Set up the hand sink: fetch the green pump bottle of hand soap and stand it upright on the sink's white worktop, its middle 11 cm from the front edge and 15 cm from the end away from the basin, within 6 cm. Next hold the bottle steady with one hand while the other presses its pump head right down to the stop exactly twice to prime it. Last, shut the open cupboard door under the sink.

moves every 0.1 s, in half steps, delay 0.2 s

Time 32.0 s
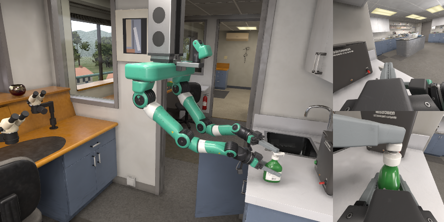C516 R636643486591540490489500401049e523615516 L630615486547507412412501453000e560621584

R498502501500500500531 L494492502
L494468505
L492450515
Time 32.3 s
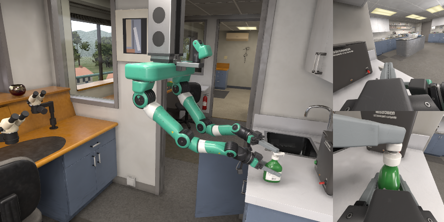C516 R636643487591541490489500401055e523615516 L630613486546509412411500454000e560621584

L480452541
L472464575501498502500
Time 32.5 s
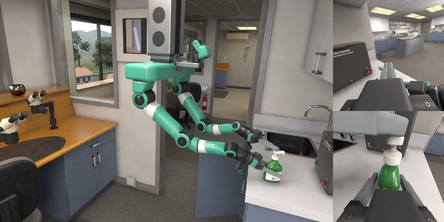C516 R636643487591541490489500401080e523615516 L629610487546510412411500454000e560621584

L472496607503490503500
R497500500 L480526632505484503500
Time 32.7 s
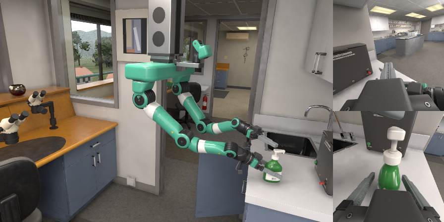C516 R636643487591540490489500401080e523615516 L628608490546511412411500454000e560622586

R487498501 L492548643507478505500
R473496502500500497500 L502560650507474505500
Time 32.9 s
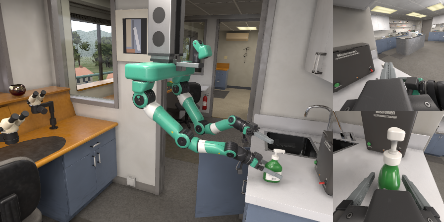C516 R636643487591540490489500401080e523615516 L626608499549512414413500451000e556628591

R449492505499500493500 L506566652508472506500
R427488508499500490500 L505568655508472506500
